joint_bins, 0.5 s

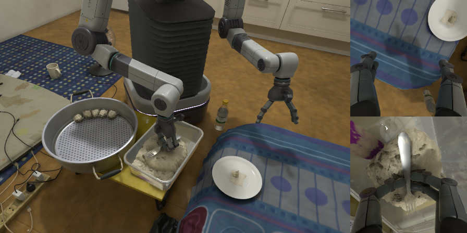R joints 33 28 -42 98 22 -80 25, 550 -210 299, 3 2 -100, 96 28 4, 6, tips 0 -13 129, 12 10 131, -12 10 130. L joints 24 3 -10 102 2 -74 75, 638 251 372, 37 -7 -93, -41 -91 -10, 126, tips 0 75 146, 12 -74 147, -12 -74 147. Torso joints 17. Camera 1085 -425 994, -67 31 -68, 38 92 5

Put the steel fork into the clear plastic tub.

129 127 128 125 128 130 127 0 128 128 128 128 128 128 128 128 128 128 128 128 128 128 128 128 255 128 128 128 128 128 128 128 128 128 128
